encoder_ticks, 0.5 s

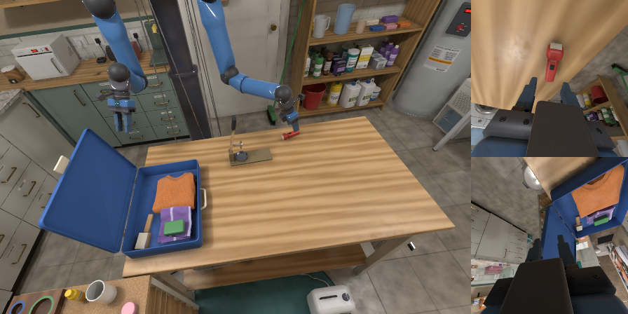R joints -10 -10 141 -17 -101 -156, 427 -221 264, 51 -21 -84, 37 93 0, 33. L joints 41 6 91 -18 -88 -118, 360 550 76, -8 33 -94, -97 -25 0, 49. Torso joints 833. Base. Camera 1174 212 837, -66 2 -75, 13 99 -8
1933,1933,3648,1850,897,273,33,2515,2120,3087,1845,1044,709,49,833,0,0,2048

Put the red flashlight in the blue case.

1933,1934,3648,1850,897,273,33,2514,2117,3026,1844,1104,729,46,833,0,0,2048
